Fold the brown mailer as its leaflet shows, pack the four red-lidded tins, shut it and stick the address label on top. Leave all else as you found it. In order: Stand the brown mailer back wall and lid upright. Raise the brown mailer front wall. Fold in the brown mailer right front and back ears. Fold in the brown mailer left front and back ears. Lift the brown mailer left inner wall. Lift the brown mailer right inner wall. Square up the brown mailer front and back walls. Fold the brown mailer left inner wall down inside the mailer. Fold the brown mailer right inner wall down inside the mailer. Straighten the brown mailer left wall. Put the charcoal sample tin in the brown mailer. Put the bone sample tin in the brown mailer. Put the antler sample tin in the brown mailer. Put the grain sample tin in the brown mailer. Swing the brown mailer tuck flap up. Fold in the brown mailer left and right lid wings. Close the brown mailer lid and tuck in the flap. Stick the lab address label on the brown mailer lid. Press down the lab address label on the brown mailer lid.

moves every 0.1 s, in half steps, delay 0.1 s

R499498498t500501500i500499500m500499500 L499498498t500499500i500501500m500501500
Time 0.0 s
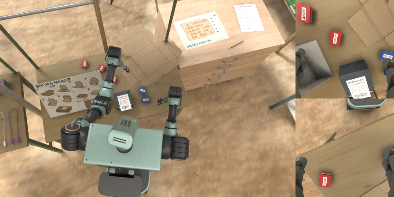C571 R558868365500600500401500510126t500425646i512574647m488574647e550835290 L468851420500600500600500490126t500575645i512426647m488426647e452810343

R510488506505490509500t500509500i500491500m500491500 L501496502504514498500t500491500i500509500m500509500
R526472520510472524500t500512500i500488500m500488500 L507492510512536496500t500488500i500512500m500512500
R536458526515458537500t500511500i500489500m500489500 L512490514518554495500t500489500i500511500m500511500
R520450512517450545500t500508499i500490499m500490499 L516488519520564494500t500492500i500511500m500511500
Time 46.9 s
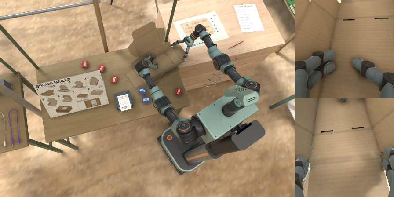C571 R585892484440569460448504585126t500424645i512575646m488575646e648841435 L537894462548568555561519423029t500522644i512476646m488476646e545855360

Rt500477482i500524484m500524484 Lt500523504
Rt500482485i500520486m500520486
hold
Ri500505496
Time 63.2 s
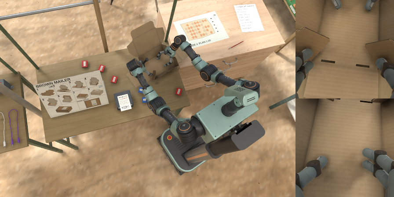C571 R552894461454583469434492575060t500461646i512538646m488539647e627849417 L517887440543585531562497422111t500565645i512436646m488436646e533852356

L455492474
hold
hold
hold
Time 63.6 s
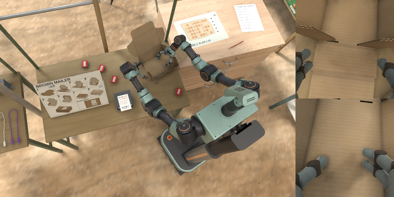C571 R552894461454583469434492575060t500461646i512538646m488539647e627849417 L509885435543585531562497422114t500566645i512435646m488436646e529852354

hold
L478488489501502502500t500494500i500505500m500505500
Rm500493500 L458474475505508504500t500487500i500512500m500513500
L451472471513522511500t500488500i500512500
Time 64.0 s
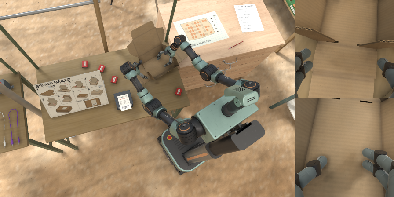C571 R552894461454583469434492575060t500461646i512538646m488539647e627849417 L509885434543585531562498421112t500565645i512436647m488437646e529851353

L464480478518538518500t500492500i500512500m500513500
L477488485524548524500t500495500i500512500m500513500
L483490489527552526500t500496500i500512500m500513500
Rt500513499 L487496489529554525500t500494500i500512500m500512500
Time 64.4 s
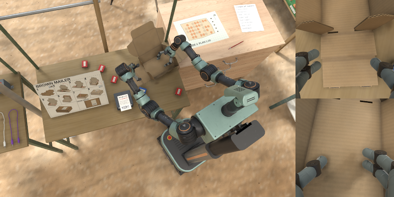C571 R552894461454583469434492575060t500460646i512538646m488538647e627849417 L500879428540586532537517409081t500552645i512453646m488455646e524851349

L488496490526552525500t500492500i500512500m500512500
L489498492527552526500t500491500i500512500m500512500
L490498494527552526500t500491500i500512500m500512500
L489500492527554526500t500490500i500512500m500511500
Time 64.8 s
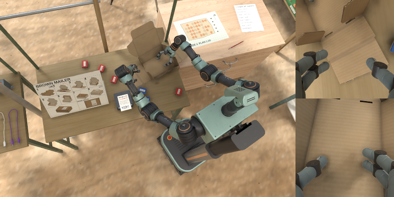C571 R552894461454583469434492575060t500461645i512538646m488538647e627849417 L498878426537586535502537407061t500545645i512465647m488467646e523853347

L489500492527554526500t500488500i500505500m500505500
L490500494529552525500t500488500i500505500m500504500
L490502494529552525500t500488500i500504500
L487506493526550525500t500497499i500504499m500504499
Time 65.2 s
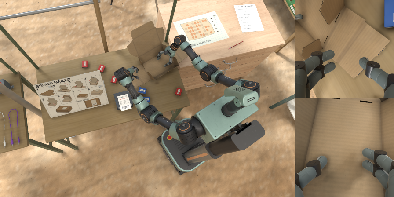C571 R552894461454583469434492575060t500461645i512538646m488538647e627849417 L496878424535585539461551423039t500532646i512475647m488476646e522855343

L486510491526550525500t500490497i500511498m500510498
L485520492524546524500t500497500i500501500m500501500
Rm500493500 L484530490519538519500t500490498i500505499m500505499
L485540492512524510500t500501501i500496501m500495501
